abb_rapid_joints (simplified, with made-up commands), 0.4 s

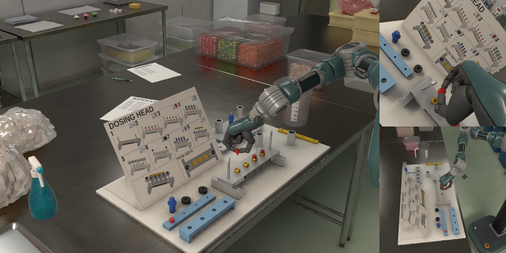R joints 76 67 -96 122 39 -60 69, 497 -207 161, -1 0 -100, 100 2 -1, 3, tips 18 33 106, 18 58 108, 7 45 63, -11 42 56, -22 42 51. Torso joints 776. Base. Camera 117 928 861, 39 -80 -45, -90 -43 -1
MoveAbsJ [75.6,66.7,-96.2,121.7,39.4,-59.6,69.3], v10, fine, tool0;
g_MoveTo 3.2;
Set_thumb [17.7,33.3,106.2];
Set_index [18.2,58.0,108.4];
Set_middle [6.8,44.9,62.7];
Set_ring [-10.5,42.3,55.9];
Set_little [-22.2,42.1,50.6];
Set_torso [776.3];
Set_base [0.0,0.0,0.0];

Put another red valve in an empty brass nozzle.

MoveAbsJ [76.5,76.8,-98.7,114.1,57.9,-38.9,33.2], v200, fine, tool0;
g_MoveTo 0.0;
Set_thumb [17.9,36.9,103.8];
Set_index [20.0,50.6,104.5];
Set_middle [6.8,45.0,62.8];
Set_ring [-10.7,42.5,55.8];
Set_little [-21.8,42.2,50.5];
